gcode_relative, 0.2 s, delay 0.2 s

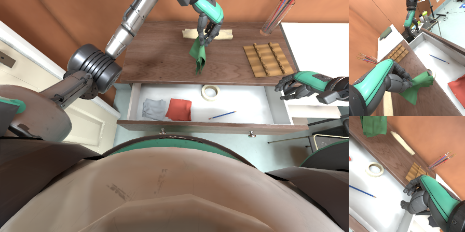R 375 -393 230, 5 2 -100, 96 28 5, 22, tips 15 28 124, 21 65 125, 4 65 125, -12 66 122, -27 68 109. L 511 -67 320, 0 0 -100, -1 100 0, 0, tips 15 -37 126, 21 -52 126, 4 -51 126, -12 -47 122, -28 -49 109. Base. Head 6 66. Camera 93 6 642, 33 4 -94, 10 -100 -1

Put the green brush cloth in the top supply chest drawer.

T1 G91 G1 X0.0 Y0.0 Z0.0 A0.0 B0.0 C0.0 S22.6
T2 G91 G1 X-21.4 Y14.5 Z-1.2 A0.0 B0.0 C0.4 S0.0
